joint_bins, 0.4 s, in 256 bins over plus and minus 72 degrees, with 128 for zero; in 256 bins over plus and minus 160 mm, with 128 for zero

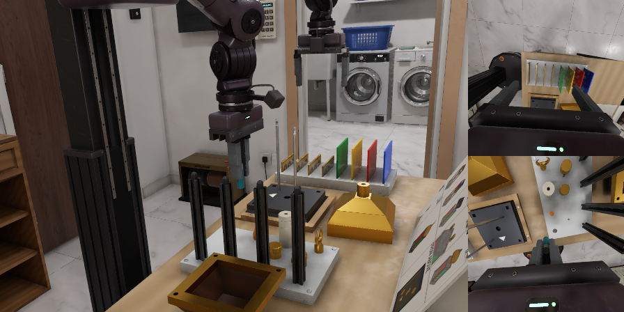R joints 77 32 -117 97 -57 -15 -19, 399 -137 114, 0 0 -100, -13 -99 0, 13. L joints 95 57 -118 107 -67 -4 48, 432 277 227, 0 0 -100, 100 0 0, 110. Torso joints 945. Base. Camera 758 -798 376, -47 83 -29, 88 47 -6

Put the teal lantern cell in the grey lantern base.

128 101 134 108 121 136 138 0 128 128 128 129 128 128 128 255 128 128 128 128
